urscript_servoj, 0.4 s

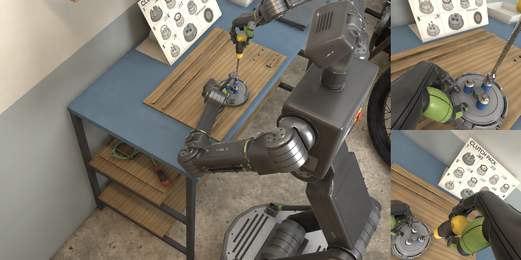R joints 114 67 -106 133 65 -77 76, 424 -244 276, 1 0 -100, 99 -11 1, 26, tips 15 26 124, 24 66 126, 6 67 125, -10 40 61, -21 40 55. L joints 52 11 -84 85 -146 35 -101, 442 -182 57, -21 -61 -76, -94 33 0, 12, tips 18 -27 124, 16 -64 125, 7 -44 73, -10 -41 65, -21 -39 59. Torso joints 466. Base. Camera -167 980 1434, 34 -53 -78, -84 -55 1
servoj([1.9860, 1.1622, -1.8473, 2.3216, 1.1278, -1.3500, 1.3273]) # right
rq_move(187) # right
set_thumb([0.015, 0.026, 0.124]) # right
set_index([0.024, 0.066, 0.126]) # right
set_middle([0.006, 0.067, 0.125]) # right
set_ring([-0.010, 0.040, 0.061]) # right
set_little([-0.021, 0.040, 0.055]) # right
servoj([0.9076, 0.1871, -1.4595, 1.4834, -2.5548, 0.6125, -1.7632]) # left
rq_move(224) # left
set_thumb([0.018, -0.027, 0.124]) # left
set_index([0.016, -0.064, 0.125]) # left
set_middle([0.007, -0.044, 0.073]) # left
set_ring([-0.010, -0.041, 0.065]) # left
set_little([-0.021, -0.039, 0.059]) # left
set_torso([0.466])
set_base([0.000, 0.000, 0.0000])

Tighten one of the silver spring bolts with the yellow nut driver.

servoj([2.0344, 0.8045, -1.9298, 2.1695, 1.3282, -1.8082, 2.2693]) # right
rq_move(227) # right
set_thumb([0.017, 0.042, 0.120]) # right
set_index([0.022, 0.056, 0.123]) # right
set_middle([0.006, 0.060, 0.123]) # right
set_ring([-0.010, 0.040, 0.058]) # right
set_little([-0.021, 0.040, 0.053]) # right
servoj([0.9026, 0.1838, -1.4663, 1.4732, -2.5551, 0.6159, -1.7656]) # left
rq_move(221) # left
set_thumb([0.016, -0.027, 0.124]) # left
set_index([0.016, -0.066, 0.125]) # left
set_middle([0.007, -0.044, 0.072]) # left
set_ring([-0.010, -0.041, 0.064]) # left
set_little([-0.021, -0.039, 0.058]) # left
set_base([0.000, 0.000, -0.0001])
